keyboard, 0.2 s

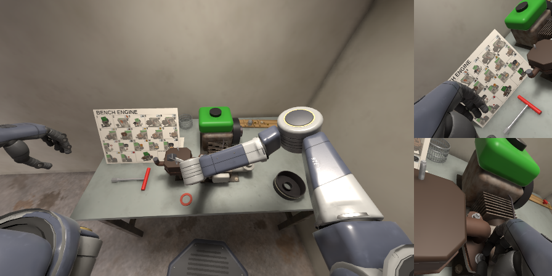R -18 567 317, -6 100 2, 44 1 90, 1, tips 18 35 106, 18 59 107, 7 43 69, -10 40 62, -21 40 56. L -413 311 219, 1 100 0, -25 0 -97, 35, tips 15 -22 124, 21 -72 126, 4 -72 125, -13 -73 121, -28 -74 110. Base. Head 5 47. Camera 673, 0 73 68, 100 0 0

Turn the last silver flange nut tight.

R> a1 f1 e19 x1 thumb -1 -3 1 index -1 1 2 middle 0 0 -2 ring 0 1 -2 little 0 0 -1
